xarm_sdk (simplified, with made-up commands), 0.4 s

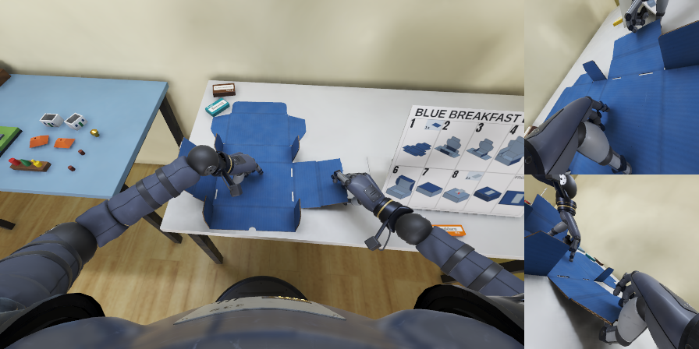R 436 -235 38, 51 34 -79, 66 44 62, 22, tips 17 21 106, 17 73 107, 6 44 74, -10 40 66, -21 39 60. L 477 39 14, 0 0 -100, -62 78 0, 70, tips 15 10 124, 16 -105 124, 6 -44 74, -10 -41 66, -22 -39 59. Base. Head -1 58. Camera 118 -2 636, 53 -1 -85, -2 -100 0
right.set_servo_cartesian([435.6, -235.1, 37.6, 142.0, 0.0, 123.6])
right.set_gripper_position(193)
right.move_thumb(16.8, 21.4, 106.0)
right.move_index(16.8, 72.8, 107.3)
right.move_middle(5.6, 43.5, 73.9)
right.move_ring(-9.9, 40.1, 65.8)
right.move_little(-21.5, 39.1, 60.0)
left.set_servo_cartesian([476.8, 39.4, 13.8, 179.9, -0.1, -141.5])
left.set_gripper_position(615)
left.move_thumb(14.9, 10.2, 123.6)
left.move_index(15.7, -105.1, 123.9)
left.move_middle(6.2, -43.6, 74.4)
left.move_ring(-9.8, -40.7, 65.6)
left.move_little(-21.6, -39.0, 59.2)
base.move(0.0, 0.0, 0.0)
head.move(-1.2, 58.3)

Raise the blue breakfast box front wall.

right.set_servo_cartesian([441.3, -197.0, 95.8, 151.2, 0.0, 122.2])
right.set_gripper_position(240)
right.move_thumb(15.3, 16.8, 106.0)
right.move_index(15.5, 77.2, 107.2)
right.move_middle(5.6, 43.5, 73.8)
right.move_ring(-9.9, 40.2, 65.6)
right.move_little(-20.4, 39.1, 59.3)
left.set_servo_cartesian([476.2, 40.7, 11.2, 179.8, -0.1, -141.6])
left.set_gripper_position(618)
left.move_thumb(15.1, 11.5, 123.5)
left.move_index(15.5, -102.9, 123.7)
left.move_middle(6.2, -43.6, 73.8)
left.move_ring(-9.8, -40.7, 65.3)
left.move_little(-21.3, -39.0, 59.2)
